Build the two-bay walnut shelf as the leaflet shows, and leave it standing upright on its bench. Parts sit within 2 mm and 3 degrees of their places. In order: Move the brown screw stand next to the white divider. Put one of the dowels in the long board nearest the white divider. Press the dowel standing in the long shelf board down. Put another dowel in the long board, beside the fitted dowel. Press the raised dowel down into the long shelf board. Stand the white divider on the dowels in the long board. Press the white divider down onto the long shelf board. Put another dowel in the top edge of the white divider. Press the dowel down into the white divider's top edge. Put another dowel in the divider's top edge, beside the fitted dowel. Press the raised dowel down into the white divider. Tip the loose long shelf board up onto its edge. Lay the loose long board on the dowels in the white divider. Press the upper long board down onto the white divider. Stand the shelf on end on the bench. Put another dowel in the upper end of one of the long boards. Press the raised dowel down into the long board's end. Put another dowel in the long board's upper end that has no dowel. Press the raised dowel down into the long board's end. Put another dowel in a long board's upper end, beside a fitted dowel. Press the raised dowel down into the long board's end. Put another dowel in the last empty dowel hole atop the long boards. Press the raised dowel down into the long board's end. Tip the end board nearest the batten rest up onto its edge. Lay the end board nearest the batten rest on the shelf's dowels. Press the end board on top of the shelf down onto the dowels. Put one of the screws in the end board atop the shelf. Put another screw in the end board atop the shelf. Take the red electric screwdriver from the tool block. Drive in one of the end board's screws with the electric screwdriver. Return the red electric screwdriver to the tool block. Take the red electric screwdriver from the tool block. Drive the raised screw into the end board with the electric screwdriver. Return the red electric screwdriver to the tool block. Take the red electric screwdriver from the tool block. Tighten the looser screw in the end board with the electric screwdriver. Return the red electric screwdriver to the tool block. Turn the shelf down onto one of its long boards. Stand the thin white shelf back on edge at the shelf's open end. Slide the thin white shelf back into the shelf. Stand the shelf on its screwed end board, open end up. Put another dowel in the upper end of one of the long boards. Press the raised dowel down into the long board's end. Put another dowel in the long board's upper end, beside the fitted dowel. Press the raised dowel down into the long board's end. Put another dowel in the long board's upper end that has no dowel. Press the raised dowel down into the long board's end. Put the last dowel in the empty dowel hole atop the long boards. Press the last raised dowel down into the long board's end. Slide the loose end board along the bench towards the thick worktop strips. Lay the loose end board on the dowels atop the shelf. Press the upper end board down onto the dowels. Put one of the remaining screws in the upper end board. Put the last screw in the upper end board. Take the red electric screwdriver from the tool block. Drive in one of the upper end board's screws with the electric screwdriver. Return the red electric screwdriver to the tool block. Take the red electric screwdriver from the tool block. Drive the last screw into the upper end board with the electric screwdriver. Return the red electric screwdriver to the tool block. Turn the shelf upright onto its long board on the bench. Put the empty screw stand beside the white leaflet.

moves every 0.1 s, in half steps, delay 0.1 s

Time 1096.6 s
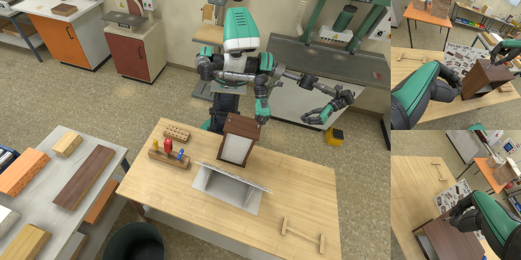C552 R596700420501600503520503402001t515538625i524553626m506555626r490541560l478540555e528677493 L657699426426560529528490595000t516458623i523447625m506449625r490459560l478459555e695706510

R503508496
R501508496
R496510497
R496510499
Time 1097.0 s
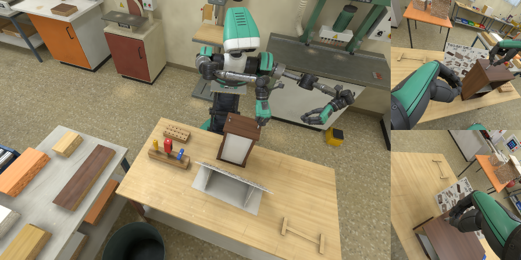C552 R597702419499600507520507402001t515538625i524553626m506555626r490541560l478540555e530677493 L657699426426560529528490595000t516458623i523447625m506449625r490459560l478459555e695706510

R498510500
R500512500e496498499
R500514500
R500514502
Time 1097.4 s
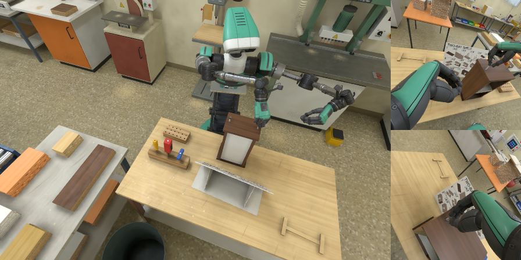C552 R596705419499600507519507402001t515538625i524553626m506555626r490541560l478540555e528677493 L657699426426560529528490595000t516458623i523447625m506449625r490459560l478459555e695706510

R500510502
hold
R500500500
R500500500
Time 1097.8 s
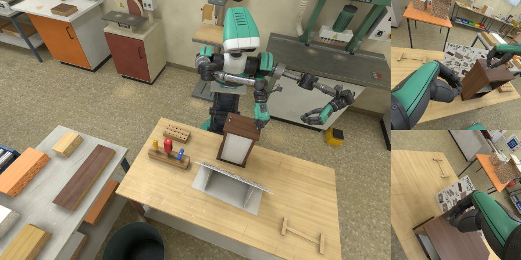C552 R596706419499600506520507402001t515538625i524553626m506555626r490541560l478540555e528678493 L657699426426560529528489595000t516458623i523447625m506449625r490459560l478459555e695706510

Rm500497498
Rt500502500i500499500m500499500
Rt500499500i500501500m500501500
Rt500499500i500502500m500501500
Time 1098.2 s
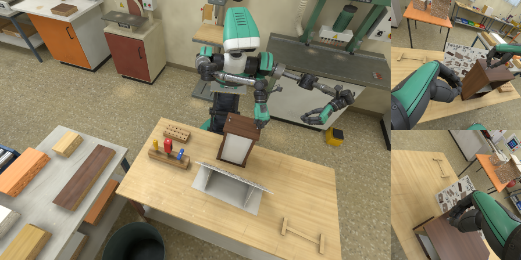C552 R596707419499600506520507402002t515537625i524553626m506556626r490541560l478540555e528678493 L657699426426560529528489595000t516458623i523447625m506449625r490459560l478459555e695706510

Rt500498500i500503500m500502500
Rt500498500i500503500m500502500
Rt500495500i500507500m500505500r500500501l500500501
Rt500493499i500509499m500507499r500500502l500499502
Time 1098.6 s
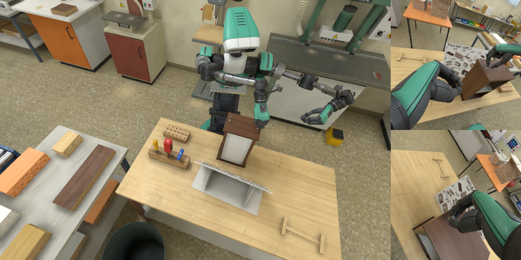C552 R596707419499600506520507402007t515535625i524556626m506558626r490541560l478540555e528678493 L657699426426560529528490595000t516458623i523447625m506449625r490459560l478459555e695706510

Ri500507500r500500503l501499503
Rt500497499l501499503
Rr500500502
Rr500500502l500500502
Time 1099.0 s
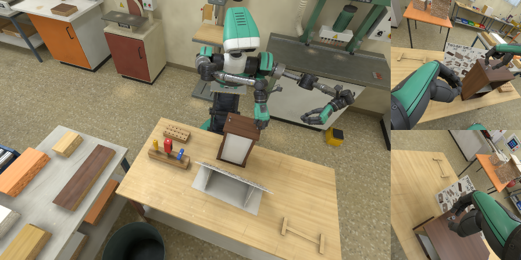C552 R596706419499600506520507402020t515529624i524564626m506565625r490541565l479539559e528678493 L657699426426560529528489595000t516458623i523447625m506449625r490459560l478459555e695706510

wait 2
Rr500499501
hold
R500496500
R500482500
R500466502
R500458502
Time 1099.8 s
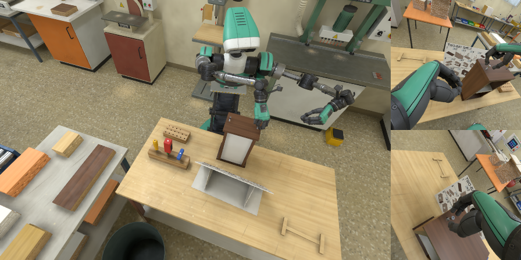C552 R596704419499600507519507402021t515529624i524564626m506565625r490540566l478539560e529676493 L657699426426560529528489595000t516458623i523447625m506449625r490459560l478459555e695706510

R500460502
R500476500
hold
hold
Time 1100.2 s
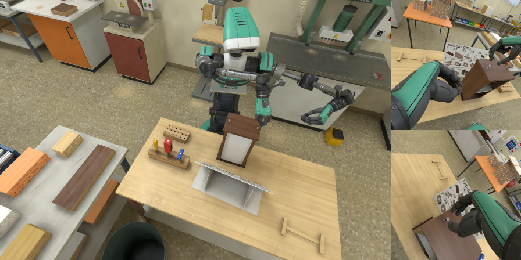C552 R597698419499600507520507402021t515529624i524564626m506565625r490540566l478539560e532675494 L657699426426560529528490595000t516458623i523447625m506449625r490459560l478459555e695706510

hold
B501504500
B503515500
B506529500
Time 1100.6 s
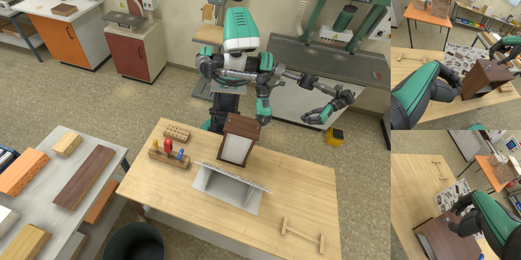C552 R597697419499600506520506402021t515529624i524564626m506565625r490540566l478539560e534675493 L658698426426561529528490595000t516458623i523447625m506449625r490459560l478459555e698706509

B508538500
R517504496502500502500 B509540501
B508535501
B505522500
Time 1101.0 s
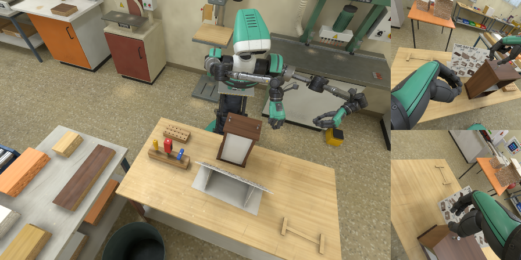C552 R616698412498600507520507402021t515529624i524564626m506565625r490540566l478539560e550675488 L677700419425560529528489595000t516458623i523447625m506449625r490459560l478459555e713706504

hold
hold
hold
hold
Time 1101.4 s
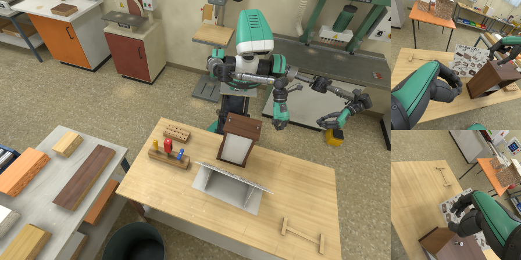C552 R614697413499600507519507402021t515529624i524564626m506565625r490540566l478539560e551675488 L675698420426561529528490595000t516458623i523447625m506449625r490459560l478459555e715706503

hold
hold
hold
hold
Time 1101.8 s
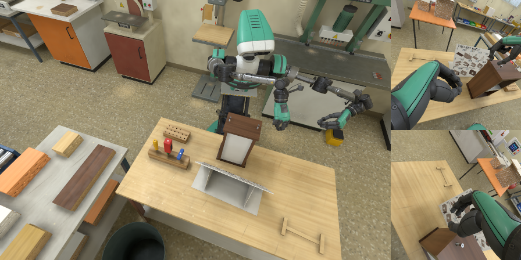C552 R617698412498600507520507402021t515529624i524564626m506565625r490540566l478539560e552675487 L678699419426560529528489595000t516458623i523447625m506449625r490459560l478459555e715706503

hold
R500498500
hold
R502500500t500497501i500505501m500502500
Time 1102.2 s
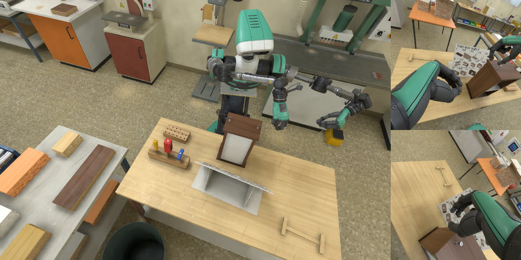C552 R616698412499600507520507402021t515529624i524564626m506565625r490540566l478539560e552675487 L677699419426560529528489595000t516458623i523447625m506449625r490459560l478459555e715706503

Rt499485502i500518502m500511502r500497509l500500502
Rt499471501i498528501m499525502r499505534l501499523
Rt500465498i497534497m498535500r497539553l498520545
Rt501473497i497524496m498527499r496566543l492555542
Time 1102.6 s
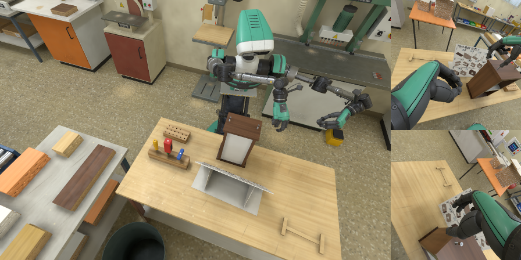C552 R616698412499600507520507402073t514503626i523593627m506589628r489546602l479539585e552675487 L677699419426560529528490595000t516458623i523447625m506449625r490459560l478459555e715706503

Rm498518498r496558520l492560520
Rr502527502
Ri500501500r502511498l500516495
Rl501506497
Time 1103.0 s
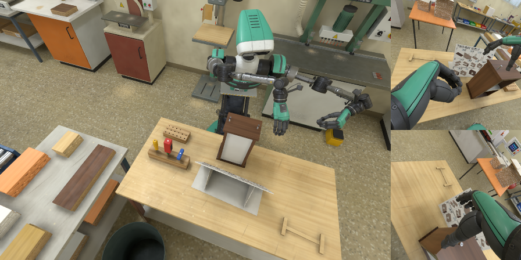C552 R616698412499600507520507402096t515488623i521606624m504606626r487602622l471599605e552675487 L677699419426560529528489595000t516458623i523447625m506449625r490459560l478459555e715706503

Rr500505499l501505497
Rl500503498
hold
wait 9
R471500502498494502500t500506501i500494501m500498499r500498500l500497502
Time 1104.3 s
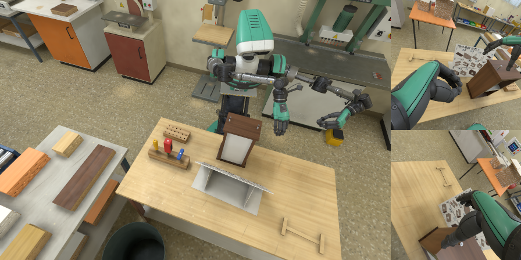C552 R616698412499600507520507402096t515488623i521606624m504606626r487607621l473601604e552675487 L677699419426560529528489595000t516458623i523447625m506449625r490459560l478459555e715706503

R441500504496488503500t500512501i500488501m500492499r500492500l500492504
R408498506496484503500t499515501i500485501m500488500r500488500l500490505
R392498508493480505500t499513500i500488500m500487500r500488500l500490504
R384500509493478507500t500505500i500495500m500487501r500488500l500497501e385510515
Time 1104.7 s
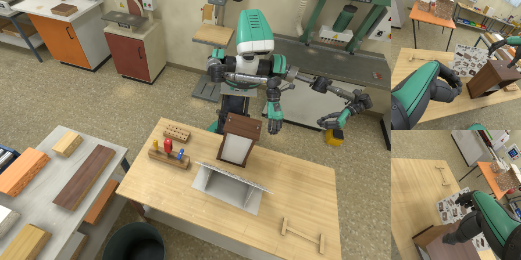C552 R602698413496600503528504404078t515501624i521592625m504597625r488597622l473592608e532676487 L677699419426560529528490595000t516458623i523447625m506449625r490459560l478459555e715706503

R384500509493476507500t500505500i500495500m500495500r500495500l500497501e392512522
R386500509495476507500i500497500m500495500r500495500e399518529
R386498507493476505500t500505500i500498500m500501500r500497500e409520530
R384500507493478505500t500506500i500499500m500499500e414520537
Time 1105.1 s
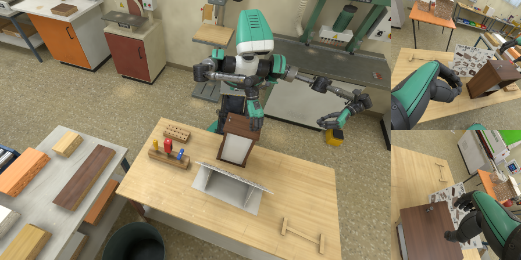C552 R578698415490599496544501410064t515508624i521586625m504587625r488588622l473587610e510679493 L677699419426560529528490595000t516458623i523447625m506449625r490459560l478459555e715706503

R384500509493478507500t500501500
R384500509495478507500t500498500m500497500
R386500509495478507500t500497500
R386500507493478507500
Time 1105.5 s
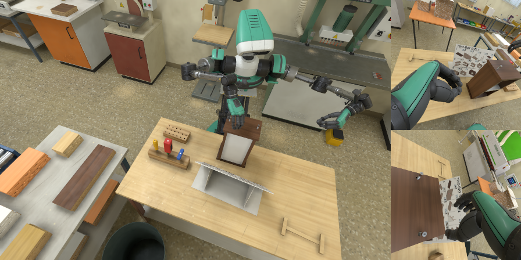C552 R553698416487599489558498419061t515509624i521585625m504586625r488586622l473587610e494685502 L677699419426560529528490595000t516458623i523447625m506449625r490459560l478459555e715706504

R386500507493478507500
R386498509493476505500e456518545
R384500509493476505500e462512541
R384498509493478507500
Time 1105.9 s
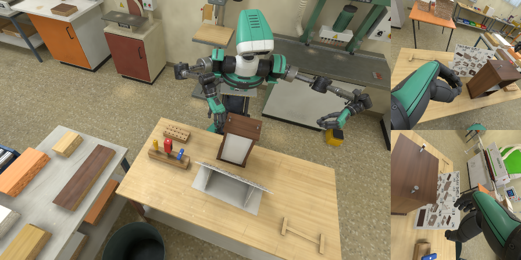C552 R528698418485597481572497430062t515508624i521585625m504585625r488586622l473587610e484689511 L677699419426560529528489595000t516458623i523447625m506449625r490459560l478459555e715706503

R386500507493478507500
R386504507493478507500
R386508507493478507500
R388520507493478507500
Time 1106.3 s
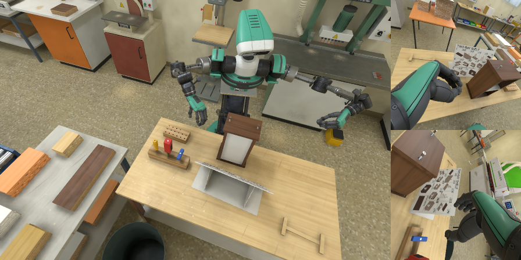C552 R504698419485595473582497443062t515508624i521585625m504585625r488586622l473587610e480693516 L677699419426560529528490595000t516458623i523447625m506449625r490459560l478459555e715706503

R394536508493478507500
R406558506493480507500e487520520
R421578504493482505500e487526520
R439594504495486505500e485530518
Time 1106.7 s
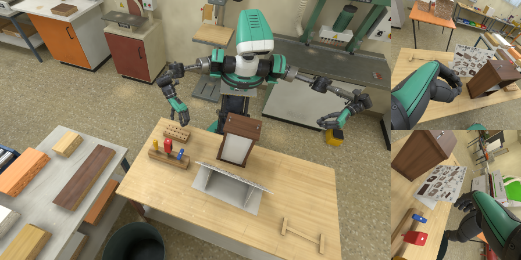C552 R483708420485593466590498456062t515508624i521585625m504585625r488586622l473587610e477697519 L677699419426560529528490595000t516458623i523447625m506449625r490459560l478459555e715706504

R453604504496488503500e487536522
R467610504496488503500e488536517
R477604503496490503500
R486592502497492504500
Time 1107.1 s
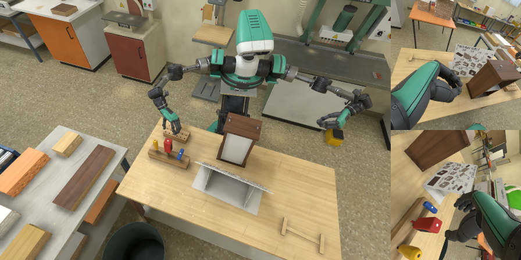C552 R473730421486591461594499465062t515508624i521585625m504585625r488586622l473587610e475705524 L677699419426560529528490595000t516458623i523447625m506449625r490459560l478459555e715706503

R490564501
R494534501500498500500
R498512502
hold
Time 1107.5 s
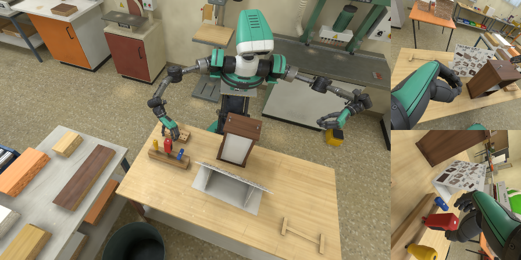C552 R471742421486591460595500468062t515508624i521585625m504585625r488586622l473587610e475708524 L677699419426560529528489595000t516458623i523447625m506449625r490459560l478459555e715706503

hold
hold
hold
R499522496499502504500
R497544492499502506500
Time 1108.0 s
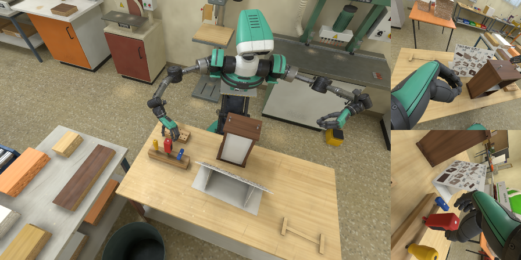C552 R471743421485590460595501467062t515508624i521585625m504585625r488586622l473587610e475708524 L677699419426560529528490595000t516458623i523447625m506449625r490459560l478459555e715706503

R494558485499502504500
R491556479
R491554479500500502500
R492544481
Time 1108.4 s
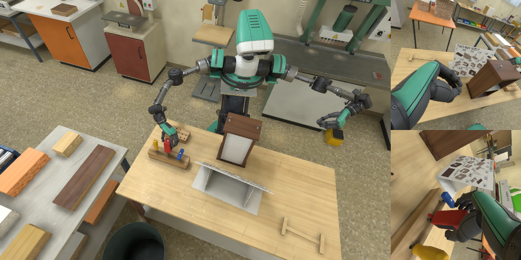C552 R470756417483590460594503467062t515508624i521585625m504585625r488586622l473587610e477712520 L677699419426560529528489595000t516458623i523447625m506449625r490459560l478459555e715706503

R495526489
hold
hold
hold
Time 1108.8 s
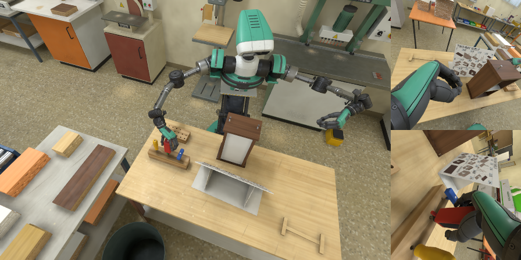C552 R469759415483590460594503467062t515508624i521585625m504585625r488586622l473587610e478713518 L677699419426560529528490595000t516458623i523447625m506449625r490459560l478459555e715706503

R500500500t500503500i500497500m500497500r500497500
Rt500505500i500495500m500495500r500495500l500499499
Ri500495500m500495500r500495500l500499499
Rt500504500i500495500m500495500r500495500l500500499
Rt500504500i500495500m500495500r500495500l499502498
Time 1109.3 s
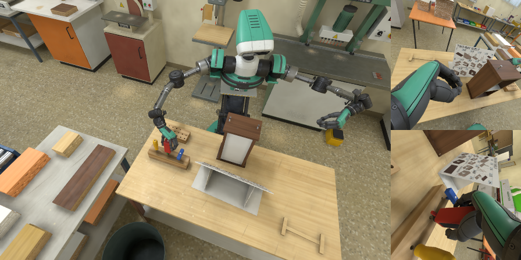C552 R469759415483590460594503467053t515513624i521580625m504580625r488581622l474583611e478713518 L677699419426560529528489595000t516458623i523447625m506449625r490459560l478459555e715706503

Rt500504500i500495500m500495500r500495500l499503498
Rt500504500i500495500m500495500r500495500l499507498
Rt500504500i500495500m500495500r500495500
Rt500504500i500495500m500495500r500495500
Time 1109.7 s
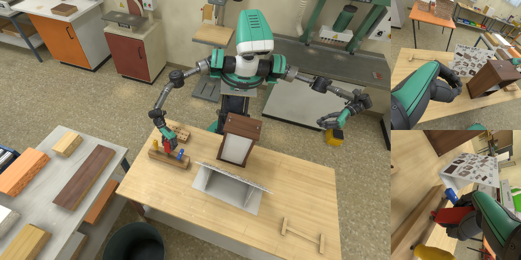C552 R469759415483590460594503467042t515517624i521574625m504574625r488575622l472589609e478713518 L677699419426560529528489595000t516458623i523447625m506449625r490459560l478459555e715706503

Rt499500500i500495500m500498500r500495500
Rt500504499i500498499r500495500l500499500
Rt501510498i500497499m500499499
Rt501515498i500495499m500498499l500499500
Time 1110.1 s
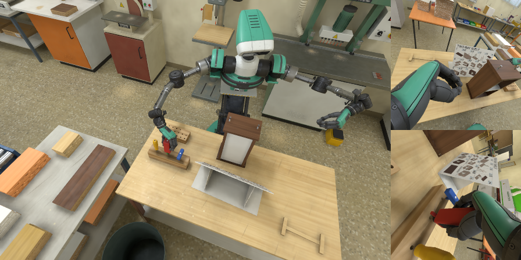C552 R469759415483590460594503467040t515517624i521571625m504572626r488569622l472590609e478713518 L677699419426560529528489595000t516458623i523447625m506449625r490459560l478459555e715706503

Rt501513498m500497499r500498499l500498501
Rt500513498i500493499m500496499
Rm500495499
Rl500501500
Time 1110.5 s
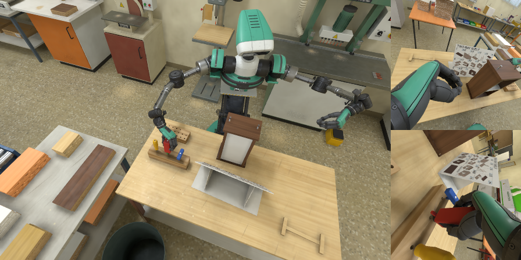C552 R469759415483590460594503467038t515519624i521572625m504572625r487569621l472588610e478713518 L677699419426560529528489595000t516458623i523447625m506449625r490459560l478459555e715706503

Rl500502499 Li500501500
Lt513493499i502489503m500496502r500500501
Lt534482492i507456501m501474506r500503515l501502506
Lt544468478i505429487m501433501r497483549l499498529
Lt534458464i504428472m499417485r491432556l489466548
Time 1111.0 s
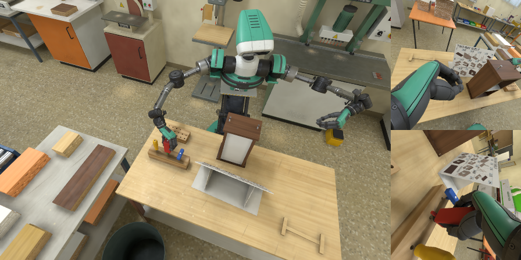C552 R469759415483590460594503467038t515519624i521572625m504572625r487569621l473586610e478713518 L677699419426560529528489595007t540448620i528420628m507433630r491462570l479461559e715706503

Lt508455459i499455475m497429471r493400523l480421527
Lt494468470i497481485m497462475r496418491l483426504
Lt494485484i497494494m499489491
Lt497499499i494508507m499508507r500490492l500488492
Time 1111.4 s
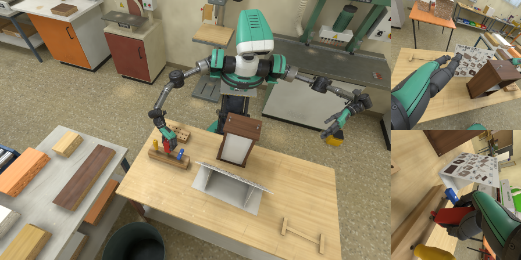C552 R469759415483590460594503467038t515519624i521572625m504572625r487569621l473586610e478713518 L677699419426560529528489595029t559399576i528361602m505350605r483365606l461387594e715706503

Lt499515510i490537524m499548522r500518512l500502502
Lt489529515i490571527m500590502r503570513l504535514
Lt477541509i495577514m502591463r507595479l513571498
Lt468543496i499551502m502555453r507573453l516570467
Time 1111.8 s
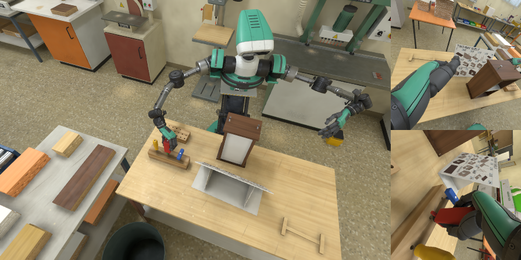C552 R469759415483590460594503467038t515519624i521572625m504572625r487569621l473586610e478713518 L677699419426560529528489595000t551418587i516411628m504423621r484409620l465404602e715706503

Lt477529493i501525496r504529453l506542460
Lt486517494m501503491l504510471
Li501503499m501501496r500500492l503500490
R500494500 L496498501i500502499m500500495l501499496
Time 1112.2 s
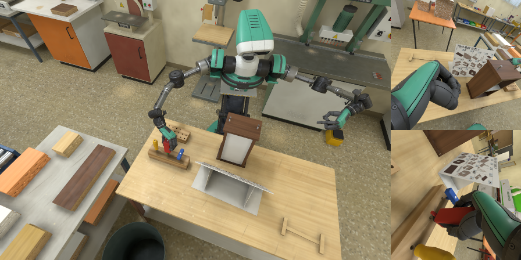C552 R469759415483590460594503467038t515519624i521572625m504572625r487569621l473586610e478713518 L677699419426560529528489595000t523454581i517450625m506457579r490460568l476462562e715706503

R500476500 L471498504495498493500t499501499i500501500
R502452500e497478504 L442498508490494485500i500502500
R504432503 L413496515487492478500
R504422503 L393496518483492476500i500501500
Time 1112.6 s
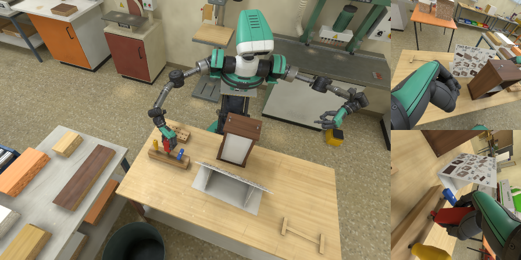C552 R469753415483590460594503467038t516519624i521572625m504572625r487569621l473587610e478710518 L669699420430567524525492596000t522455580i517452625m506457575r490460566l477461560e717705506

R500420502 L385496517481490473500
R504418501 L383496517482490471500
R526416503500504500500 L383496517482490471500
R551414509500508500500 L381496516481490473500
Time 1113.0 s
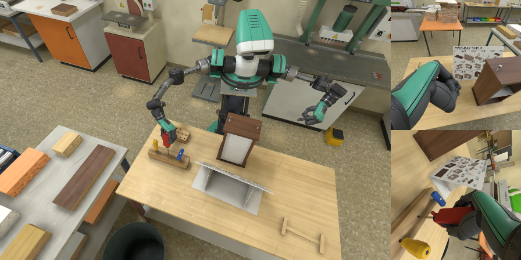C552 R470736415483590460594503466038t516519624i521572625m504572625r487568621l473587610e478705518 L645699423444582510518500598000t521456580i517452624m506457574r490460566l478461560e714704502

R571416515500512500500e486474526 L383498517481490473500
R578420518500514500500e488474527 L385498519480490471500e448476435
R582426519500514498500e494478517 L383498517480490471500
R580426517498512498500e497478508 L383498517482490471500
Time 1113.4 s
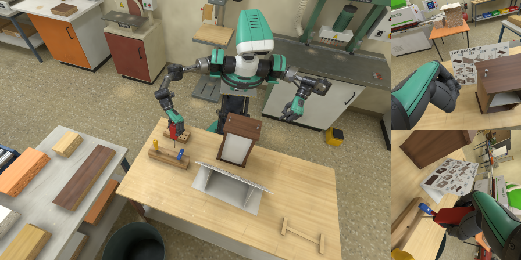C552 R485720418479590462591503458038t516519624i521572625m504572625r487568621l473587610e476700523 L621699425462592494511511599000t521456580i517452625m506457574r490460566l478461560e703700489

R581426515498512498500 L381500516481490473500
R580430517500512498500 L383510515482488471500
R583422515500512498500 L385512513481490473500
R582424517500512500500 L393524516481490473500
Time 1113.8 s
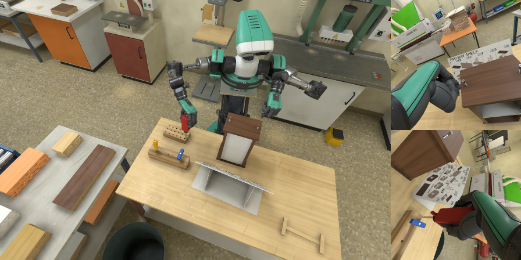C552 R502704421477590463587502450038t516519624i521572625m504572625r487568621l473587610e477695521 L596700427483596479507522597000t521456580i517452625m506457574r490460566l478461560e681692474

R582424519500512500500t498512498r500499500 L415530515485492478500
R584424517500512500500 L440528510490496485500
R585426515500514498500 L469518504495498493500
R585424515500514498500e532452474
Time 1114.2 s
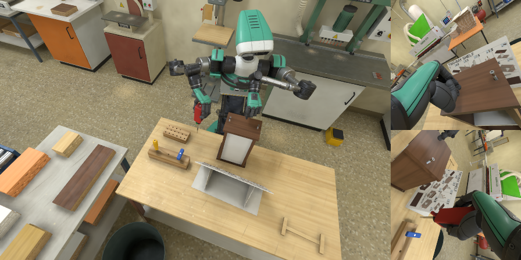C552 R519689425474590466582502442038t515519624i521572625m504572625r487569621l473587610e482688515 L580706429498595470506530595000t521456580i517452625m506457574r490460566l478461560e665689470

R584424517500512500500
R584424517500512500500
R580426517500512500500
R580426517498512500500
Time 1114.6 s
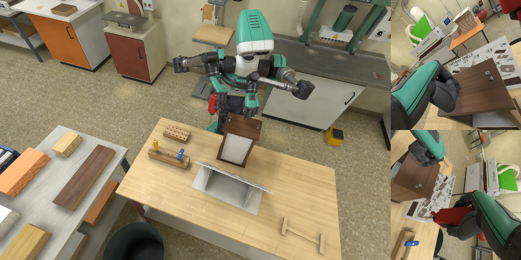C552 R537673428471590469576501435038t515519624i521572625m504572625r487569621l473587610e491677509 L580706429498595469506531595000t521456580i517452625m506457574r490460566l478461560e665688470

R581426515498514500500
R581428515500514500500e567440483
R575444516500512500500e560448490
R561468514498508500500
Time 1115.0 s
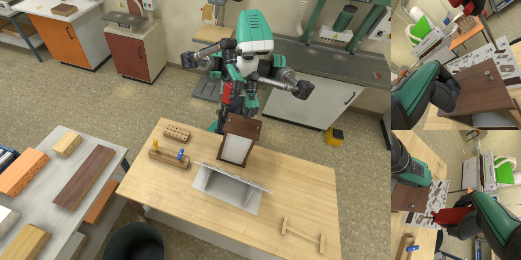C552 R553659431468591472569501427038t515519624i521572625m504572625r487569621l473588610e504665505 L580706429498595469506531595000t521456580i517452625m506457574r490460566l478461560e665688470

R535506509498504500500
R510530503500502500500
R498526500
R498508500
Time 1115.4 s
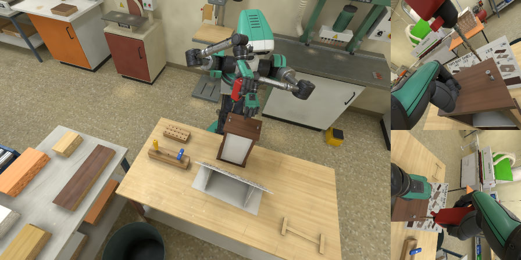C552 R560661433467590472566501425038t515519624i521572625m504572625r487569621l473588610e505665504 L580706429498595469506531595000t521456580i517452625m506457574r490460566l478461560e665688470

R502498502t500513498
hold
hold
hold
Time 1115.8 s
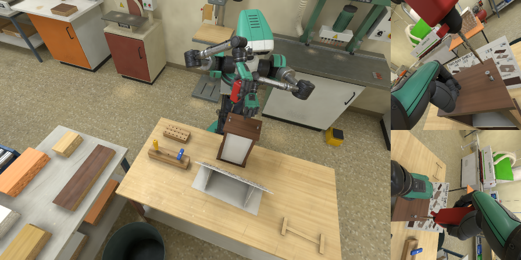C552 R560661433467590472566501425038t515519624i521572625m504572625r487569621l473588610e505666504 L580706429498595469506531595000t521456580i517452625m506457574r490460566l478461560e665688470

L500516498
L503532496
L504534497
L502528498
